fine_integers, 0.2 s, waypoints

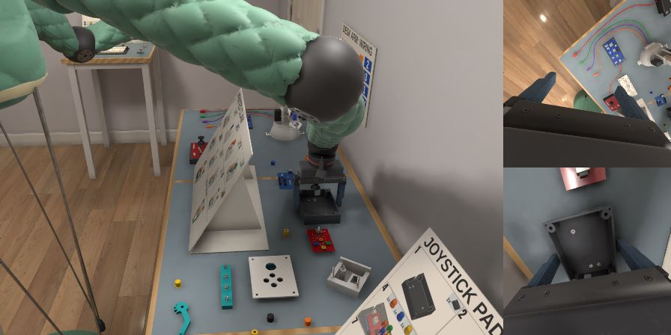R 673 -468 827, 0 0 -100, -76 65 0, 106. L 906 235 1119, 2 1 -100, 0 -100 -1, 110. Base. Camera -167 -1056 1503, 62 62 -49, 71 -70 0
67305,-46764,82657,-13169,28522,-33,10645,90635,23543,111879,-31360,39,-255,11000,0,0,0

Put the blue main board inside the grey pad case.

67432,-46564,85146,-13160,28518,-62,10645,90612,23557,111894,-31354,38,-249,11000,1,17,-2
